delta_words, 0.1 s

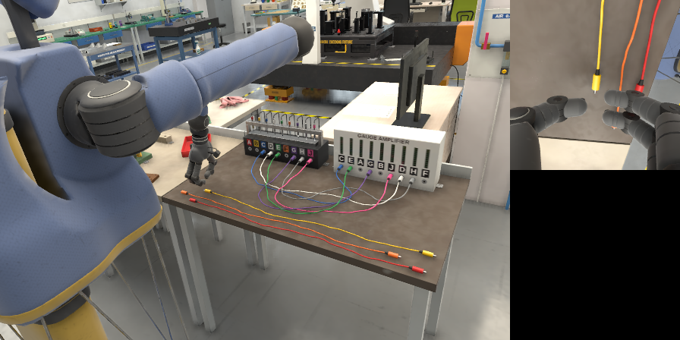R -285 721 1322, -10 99 7, -52 1 -85, 21, tips 0 -22 158, 15 21 160, -15 21 160. Base. Camera 779, -5 47 88, 99 10 0

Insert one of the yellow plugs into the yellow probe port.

R right 4 down 8 near 3 ccw 1 close 2t500502500i500499500m500499500
